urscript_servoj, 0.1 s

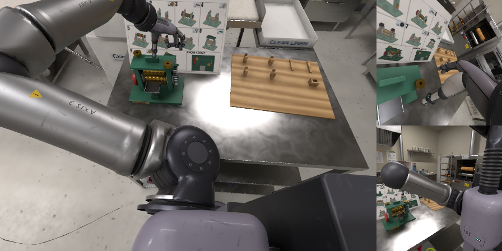R joints 117 2 -94 110 39 -55 44, 157 -543 219, 0 0 -100, -84 -54 0, 76, tips 12 -5 105, 20 83 106, 5 84 106, -8 34 55. Torso joints 715. Base. Head -86 60. Camera 55 -69 571, 4 -50 -87, -100 -7 0
servoj([2.0412, 0.0378, -1.6481, 1.9263, 0.6751, -0.9570, 0.7703])
rq_move(14)
set_thumb([0.012, -0.005, 0.105])
set_index([0.020, 0.083, 0.106])
set_middle([0.005, 0.084, 0.106])
set_ring([-0.008, 0.034, 0.055])
set_torso([0.715])
set_base([0.000, 0.000, 0.0000])
set_head([-1.4984, 1.0477])

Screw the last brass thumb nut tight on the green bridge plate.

servoj([2.1077, -0.0354, -1.7616, 1.9484, 0.5867, -1.0388, 0.7254])
rq_move(4)
set_thumb([0.012, -0.007, 0.105])
set_index([0.020, 0.085, 0.105])
set_middle([0.005, 0.086, 0.105])
set_ring([-0.008, 0.034, 0.056])
set_base([0.000, 0.000, 0.0001])
